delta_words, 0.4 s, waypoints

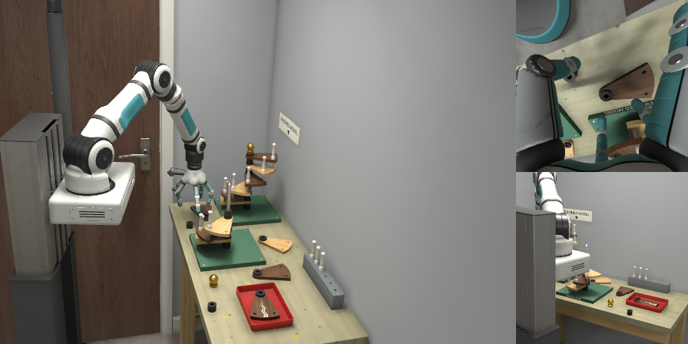R -206 947 1939, 0 100 0, 83 1 55, 104, tips 0 -60 146, 113 -36 129, 35 48 146, -35 48 146, -113 -37 129. Base. Camera 1017, 3 38 92, 100 -7 0

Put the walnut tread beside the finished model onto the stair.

R right 26 down 40 away 75 ccw 20 open 1t500500500i500500500m500501500r500500500l500500500 B500500500
